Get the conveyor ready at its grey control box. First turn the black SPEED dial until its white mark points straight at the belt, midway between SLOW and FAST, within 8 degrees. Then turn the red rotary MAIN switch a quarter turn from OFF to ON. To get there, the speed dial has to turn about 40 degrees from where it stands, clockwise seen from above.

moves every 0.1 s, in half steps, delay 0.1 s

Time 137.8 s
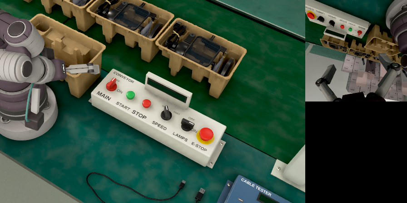C553 R471637365530575559406535503092e432606371

hold
R500502500498498501500
R504512498494492501500
R508528494484478500500
R517550489474462498500
R527570483461444496500
R544584481451428490500
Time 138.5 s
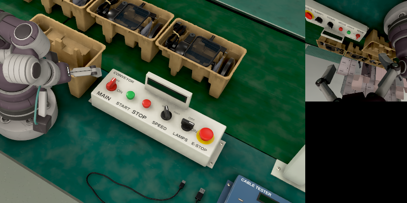C553 R473644364519582554408534481092e435607369

R565594481443414483500
R589598489437404475500
R611598504436396466500
R631590525439394458500e571530496
R641578547445396452500e573532502
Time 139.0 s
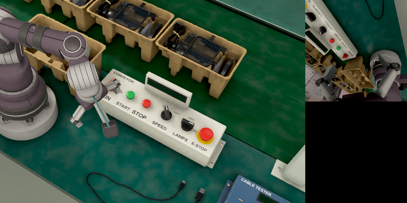C553 R488662362507596527443526422092e446612366

R639566569451404451500e568532509
R627552584460414451500e560528515
R606538588469428455500e551524518
R582526581478444462500e538520516
R555514561486462474500
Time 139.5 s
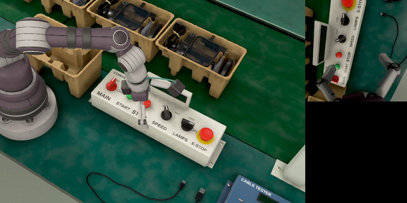C553 R513674376527596507506506400092e458618369

R530508536493478483500
R513502516
hold
hold
hold
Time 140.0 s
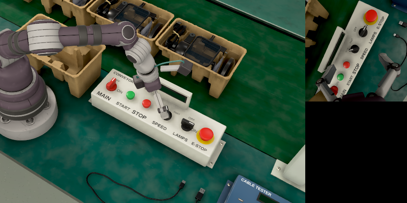C553 R519676382535593507520500402092e460619370

R502510504500500500460
R506522506500500500460
R513544511500500500460
R518562513500502500461
R521570514
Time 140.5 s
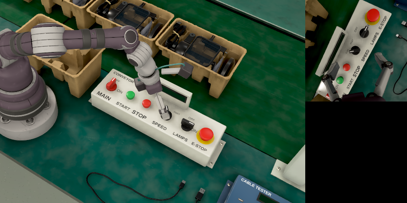C553 R521683384535593507520500402067e463622370

R522566511
R517550507
R511532503
hold
hold
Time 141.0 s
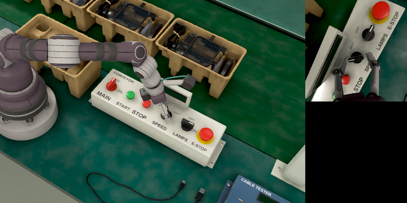C553 R524691385535593507519500402048e468628370

hold
hold
R500500500500498500474
hold
hold
R501500502500502500500
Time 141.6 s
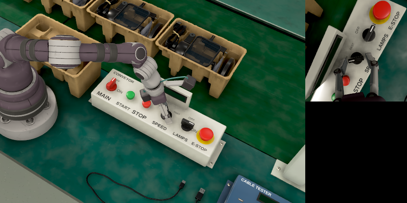C553 R524691385535593507520500402037e468628370

R501500502500510500500
R501500502500522500500
R501500502500536500500
R501500502500550500500
R501500502500558500500
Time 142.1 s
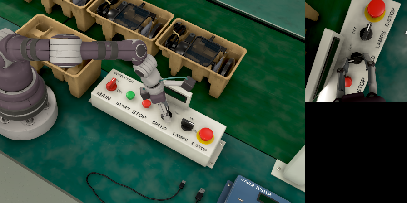C553 R524691385536593501503500400034e468628372

R501500502500562500500
R501502502500564500500
R501502502500562500500
R501502502500554500500
R501502502500542500500
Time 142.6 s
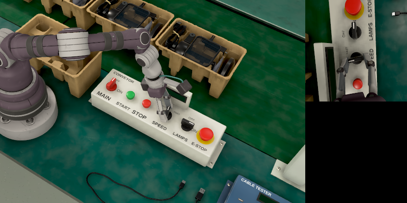C553 R524691385533593486461500408034e471629378

R500502500498526501500
R500502500498514501500
hold
hold
hold
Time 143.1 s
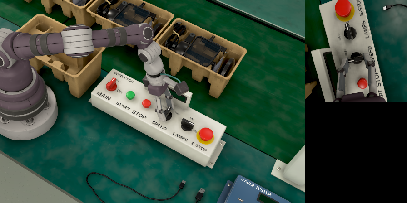C553 R524691385531593483450501413034e472630380

R500502500498500501511
hold
hold
hold
hold
hold
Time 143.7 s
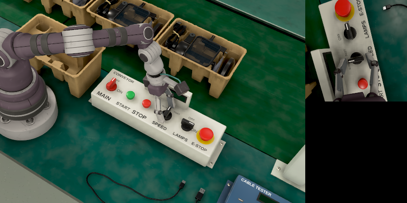C553 R524692385531593482450500413045e473630381

R500498500
R496488502
R490476503
R474454511500492500500e479470486
R458438518500480504500
R442436527499452512500
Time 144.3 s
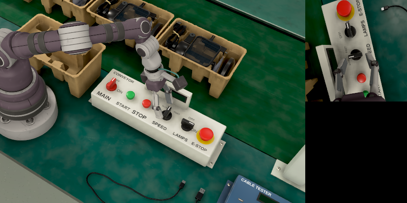C553 R519684388531594484456499410045e470626379

R432444530500424516500
R426458531500402518500
R422470533500392516500
R419482534502388512500e444470462
R420490536504386507500e447480460
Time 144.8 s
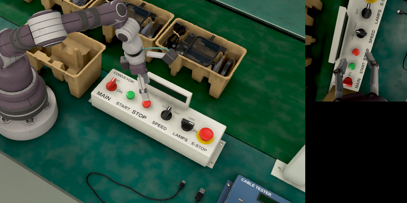C553 R506677393526597501515497401045e458616372

R422502537505386502500
R425512538507388496500
R427534541508396494500
R429552545510410493500
R445562541508440494500
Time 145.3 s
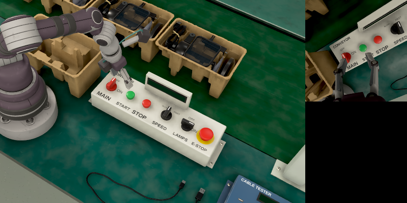C553 R489683402517596523582500442045e451615365

R466562534505468497500
R484548520
R493532513
hold
hold
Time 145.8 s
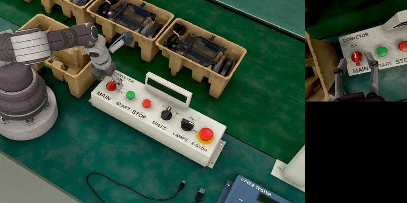C553 R486690406515595526587500450045e455619364

hold
hold
R501502497500500500460
R503502496500500500460
R501502497500500500460
R501500497500500500461
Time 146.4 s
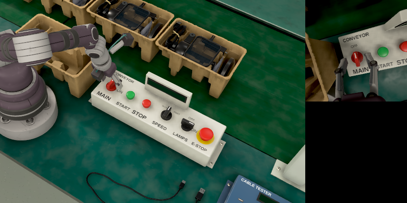C553 R487691405515595526587500450032e456619364

R500500500500506500500e502506495
R500500500500514500500
R498500501500530500500
R498500501500546500500
R498500501501560502500
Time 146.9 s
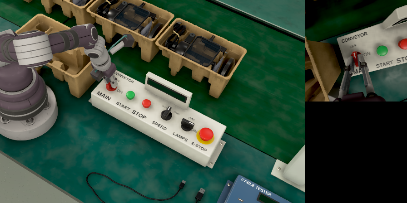C553 R487691405519595524579500439009e456619364

R498500501501570502500
R498500501501574502500
R496500502501576502500
R496500502501578502500
R496502502501578502500e521492539
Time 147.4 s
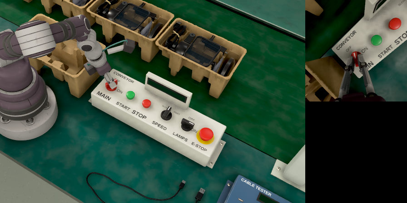C553 R486691406529595512538500408009e457616370

R496502502499578503500e523496542
R498502501499576503500
R498502501499576503500
R498502501499576503500
R498502501501574502500
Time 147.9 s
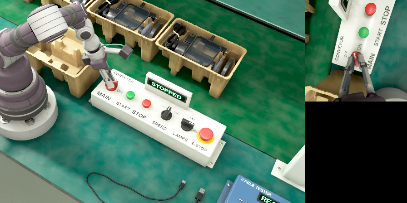C553 R486690406531595495485500401009e462616379

R498502501501566502500
R498502501501552502500
R497502499499536503500
R497502499499522503500
hold
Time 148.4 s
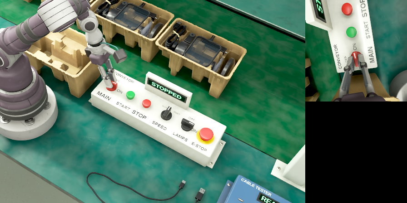C553 R487690407528595485453500412009e464616384

hold
hold
hold
R497502499501500502540
R496498500501500502540
R494488501501500502540
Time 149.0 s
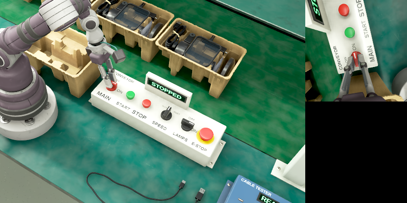C553 R486690407528595485450500413011e464616384

R493474504501500502540
R491448505500500500540e469474494
R489422506498500501540
R489406506498500501540
R489402506498500501540
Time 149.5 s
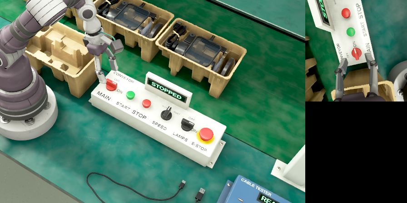C553 R485679408527595485450500413051e456610383

R491418505500500500540
R493440504500498500533
R496466502
hold
hold
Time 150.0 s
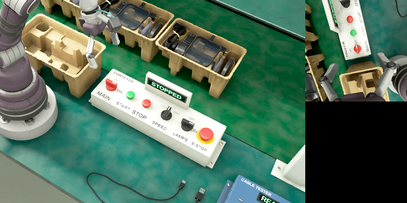C553 R483667408527595485451500413092e449606383

hold
hold
hold
hold
hold
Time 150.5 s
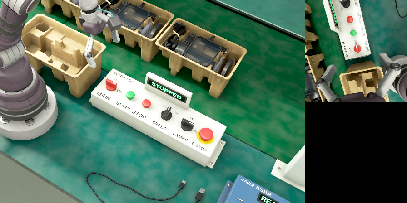C553 R483667408527595485451500413092e448606383

hold
hold
hold
hold
hold
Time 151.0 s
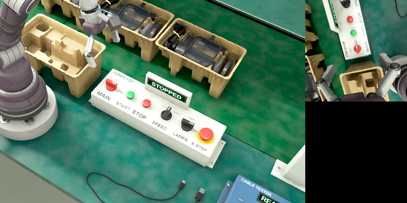C553 R483667408527595485451500413092e448606383

done
